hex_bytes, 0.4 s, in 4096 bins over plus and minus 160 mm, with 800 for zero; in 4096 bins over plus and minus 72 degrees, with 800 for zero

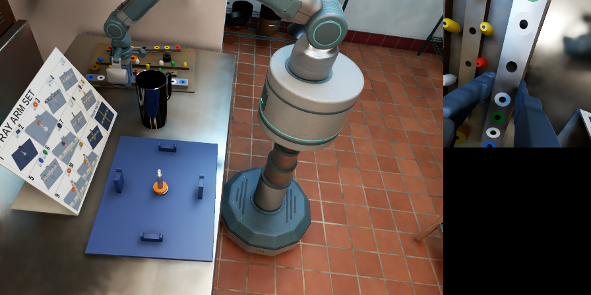R -291 859 1024, 1 100 -1, 3 -1 -100, 39. Base. Camera 1777, 7 76 64, 100 -10 0

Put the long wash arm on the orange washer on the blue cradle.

80D80C50D8097FD7F2B81800800800
